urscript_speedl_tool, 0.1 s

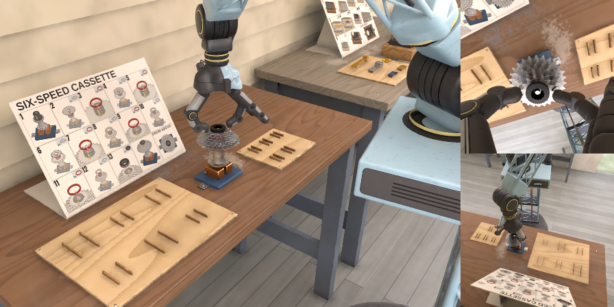R -33 550 1097, 0 100 -1, 89 1 45, 49, tips 0 -37 158, 30 122 159, 0 35 160, -30 125 157. Camera 693, 0 50 87, 100 0 0

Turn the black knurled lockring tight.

speedl(in_tool([0.005, 0.003, -0.002, 0.01, 0.00, -1.87]), a=5)
rq_move(173)
set_thumb([0.000, 0.000, 0.000])
set_index([0.000, 0.000, 0.000])
set_middle([0.000, 0.000, 0.000])
set_ring([0.000, 0.000, 0.000])
